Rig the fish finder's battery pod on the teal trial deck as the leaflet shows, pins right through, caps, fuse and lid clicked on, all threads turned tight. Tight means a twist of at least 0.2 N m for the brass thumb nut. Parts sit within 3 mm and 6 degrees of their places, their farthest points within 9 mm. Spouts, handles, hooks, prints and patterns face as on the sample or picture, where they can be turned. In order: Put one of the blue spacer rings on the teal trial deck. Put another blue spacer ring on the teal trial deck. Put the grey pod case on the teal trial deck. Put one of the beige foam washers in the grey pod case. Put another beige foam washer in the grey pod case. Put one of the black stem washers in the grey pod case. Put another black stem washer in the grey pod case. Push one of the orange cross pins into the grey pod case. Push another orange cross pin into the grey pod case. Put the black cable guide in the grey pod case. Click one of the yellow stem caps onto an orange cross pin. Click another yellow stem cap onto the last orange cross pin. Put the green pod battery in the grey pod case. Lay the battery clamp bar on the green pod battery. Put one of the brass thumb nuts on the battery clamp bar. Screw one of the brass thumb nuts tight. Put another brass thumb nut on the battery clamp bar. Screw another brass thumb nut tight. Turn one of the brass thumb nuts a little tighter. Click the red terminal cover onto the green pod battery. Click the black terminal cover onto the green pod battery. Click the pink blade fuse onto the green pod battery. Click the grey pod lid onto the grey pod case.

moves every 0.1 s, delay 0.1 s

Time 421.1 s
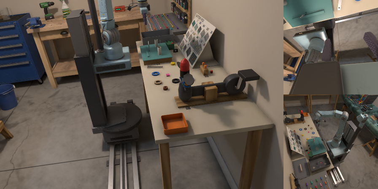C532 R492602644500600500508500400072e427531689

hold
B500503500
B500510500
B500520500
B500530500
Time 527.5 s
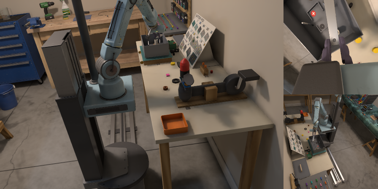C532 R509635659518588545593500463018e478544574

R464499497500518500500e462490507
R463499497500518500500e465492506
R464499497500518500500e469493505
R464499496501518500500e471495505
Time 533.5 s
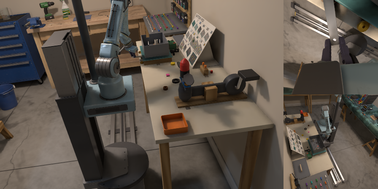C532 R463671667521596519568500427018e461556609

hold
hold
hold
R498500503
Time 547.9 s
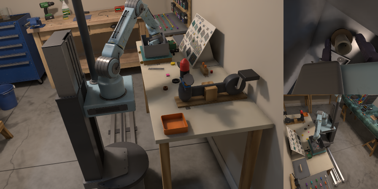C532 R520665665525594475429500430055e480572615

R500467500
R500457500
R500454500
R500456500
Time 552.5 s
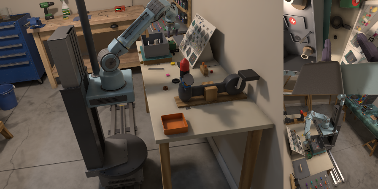C532 R537649689490598518589500546058e511576607

R504514498499464498500e511521507
R503515499499465498500
R503518498499466499500
R502521499499467499500
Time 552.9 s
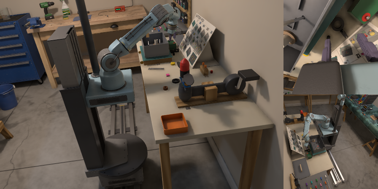C532 R539656688485598509552500585058e516585610

R501528499499477499500
R500533499500490499500
R500531500
R501523500500499500500
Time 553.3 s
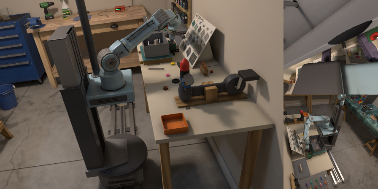C532 R539670688484599504526500597058e519594614

R500511500
R500503500
hold
hold
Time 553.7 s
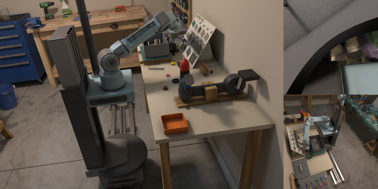C532 R539673688484599504525501597058e519596614

hold
hold
hold
R500499500
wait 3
R499509501
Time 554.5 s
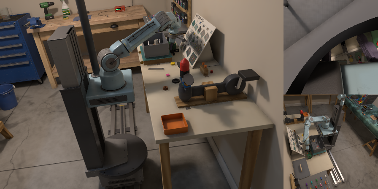C532 R539673688484599504525501597058e519596614

R499517501
R499520500e505513500
R500515500
R500508500
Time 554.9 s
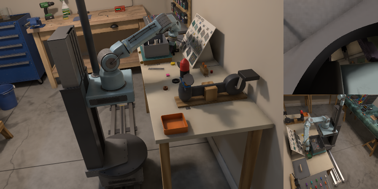C532 R539680688483599504525501597058e521599614

R500503500
hold
R500500500500501500460
R500500500500501500460
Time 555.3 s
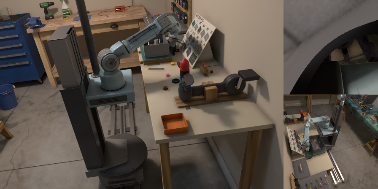C532 R539681688484599504526501597058e521601615

R500500500500500500460
R500500500500500500460
R500500500500500500490
R500500500500500500490
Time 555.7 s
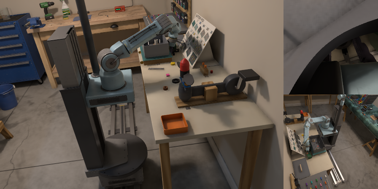C532 R539681688484599504526501596046e521601615

R500500500500500500490
hold
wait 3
R500489500
R500477500
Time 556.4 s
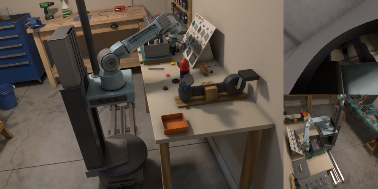C532 R539681688483599504526501597046e521601615

R500464500
R500455500
R500449500
R499448499500502500500
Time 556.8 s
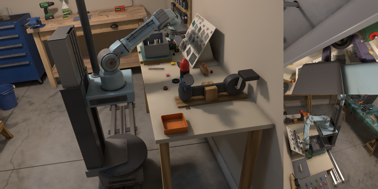C532 R539663688484599504526500596046e518592613

R495450496500512501500e489472489
R489454491500523500500e489468481
R480465482500530500500
R472479474500532500500
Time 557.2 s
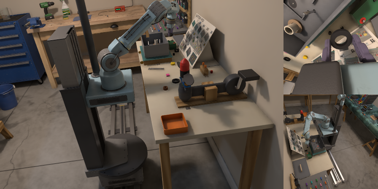C532 R535642685486599508549500587046e513579608

R468491469500533501500e474455467
R465498467500535501500e466455471
R464504466500536500500e465460475
R467512467499535500500
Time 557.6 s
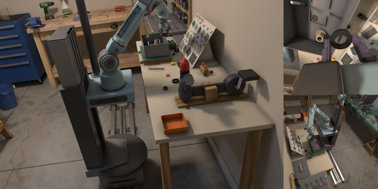C532 R520639671491598515586500551046e502559594

R473522474499531501500
R479529481500525501500
R489527489500515500500
R496521495500506500500
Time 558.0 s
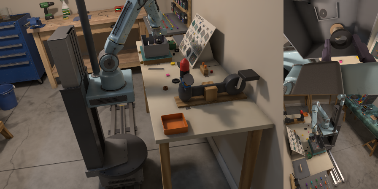C532 R510649661497598517599501511046e490549590

R500512500
hold
R499500500
hold
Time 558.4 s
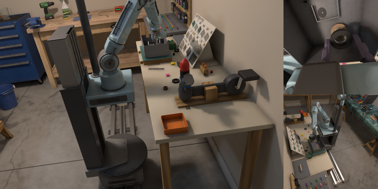C532 R509653661498598517600501509046e491551592

hold
R501504500
R501508500499500499500
R500510500
R499511500
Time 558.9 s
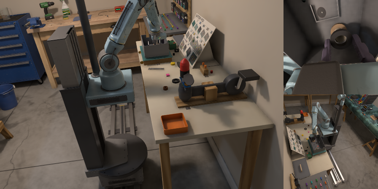C532 R509655660498599517600500509046e492551593

R500514500
R500517500
R500515500
R500511499
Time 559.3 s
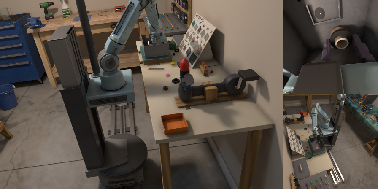C532 R509661660499599516600500509046e494553596

R500505500
R500501500
hold
hold
R500500500500500500510
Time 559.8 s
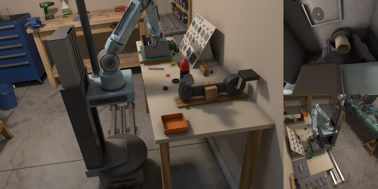C532 R509664660499599516600500509046e495555597

R500500500500500500509
hold
hold
hold
hold
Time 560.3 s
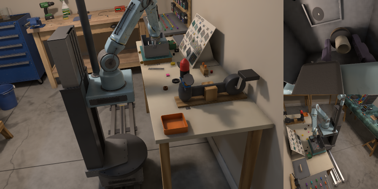C532 R509664660499599516600500509051e495555597

hold
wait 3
R499500500
R498499500
R498490500
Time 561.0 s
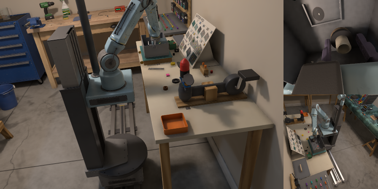C532 R509664660499599516600500509055e495555597

R500479500
R500465499500501500500
R501457498500502500500
R503458490500506500500
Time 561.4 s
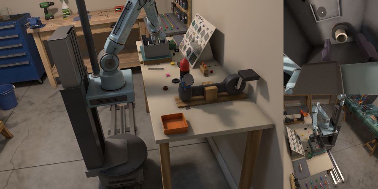C532 R509650660499599517600499507055e488548591

R507467481499512501500
R512482468498521501500
R516495458498529501500
R517506454497532501500
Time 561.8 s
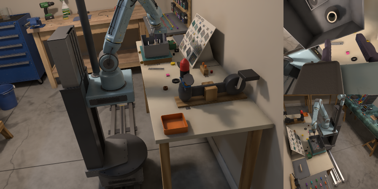C532 R513641649502599515599500483055e481543584

R518513453497534501500
R517516454497535501500
R517516453497535501500
R516515454498534502500
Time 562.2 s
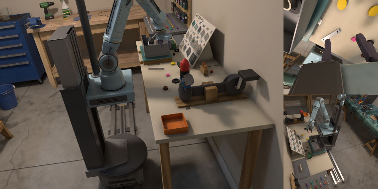C532 R520646628507599508576500436055e476540580

R516516454498534502500
R516516453498535503500
R516515455499534503500
R516516454499534502500
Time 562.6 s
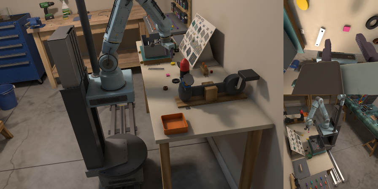C532 R527654605505600502526501404055e478541577

R516516455499534503500e515507489
R516518455499535503500e519509487
R515520457500533503500
R513524461500527502500
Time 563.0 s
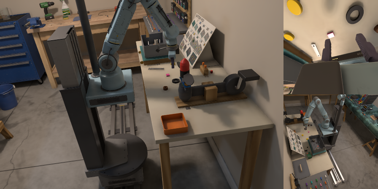C532 R533660587502600500480500402055e484544573

R512527468500518501500
R507526480500510500500
R503520492500503500500
R500511499
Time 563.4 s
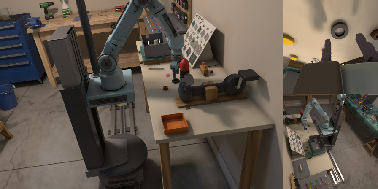C532 R537672576500600500457500410055e494550568

R500503500500500500500
hold
hold
R499508502
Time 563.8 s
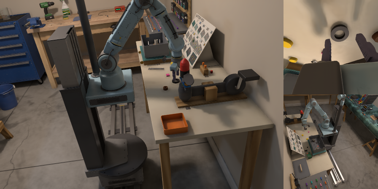C532 R537673576500600500457500410055e496551568

R498516503
R499518502
R499514501
R500508500
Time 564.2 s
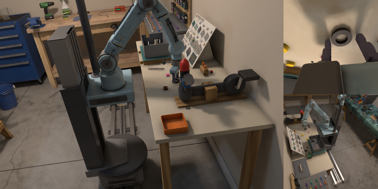C532 R536679576500600500457500410055e500554569

hold
hold
R500499500500500500460
R500500500500500500460
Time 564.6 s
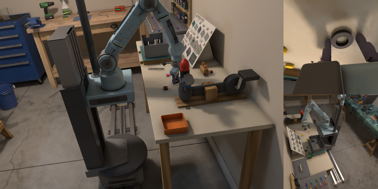C532 R536681576500600500457500410055e502556570

R500500500500500500460
R500500500500500500490
R500500500500500500490
R500500500500500500490
